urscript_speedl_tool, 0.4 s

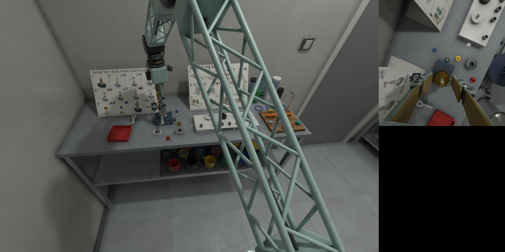R -168 593 823, 0 100 0, 37 0 -93, 64. Camera 737, 0 69 72, 100 0 0

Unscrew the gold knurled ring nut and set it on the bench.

speedl(in_tool([0.000, 0.000, 0.000, 0.00, 0.00, 0.00]), a=5)
rq_move(219)
